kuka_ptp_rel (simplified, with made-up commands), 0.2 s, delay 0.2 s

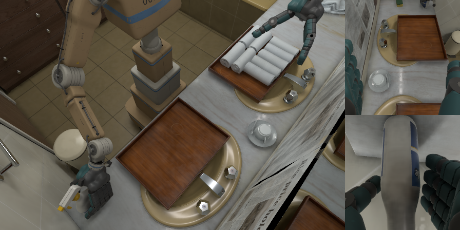R joints 2 49 69 1 -59 -11, 423 -811 895, 21 -73 -65, 97 26 2, 70, tips 0 -47 180, 43 49 184, 14 49 184, -14 49 184, -43 49 184. L joints 59 25 63 82 -103 30, 656 93 1260, 0 -82 -58, -100 0 0, 156, tips 0 97 180, 43 -93 183, 14 -93 183, -14 -93 183, -43 -93 183. Torso joints 648. Camera 793 -613 1886, -34 31 -89, 74 68 -4

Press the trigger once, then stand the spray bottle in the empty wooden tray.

R: PTP_REL {A1 0.09, A2 0.05, A3 -0.21, A4 0.06, A5 0.13, A6 -0.07}
R: GRIP(75.1)
